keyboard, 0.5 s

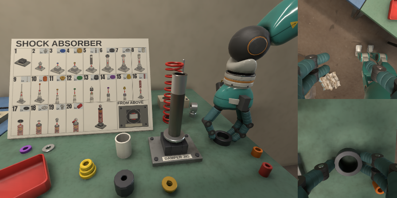R 207 251 309, 0 100 0, 100 0 4, 40, tips 0 -29 145, 12 29 147, -12 29 146. L -367 -38 -109, 0 100 0, 79 0 61, 60, tips 0 39 145, 12 -38 146, -12 -38 146. Base. Head -38 25. Camera 273, 0 42 91, 100 0 0

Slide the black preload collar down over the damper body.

R> a7 r44 s3 q2 x15
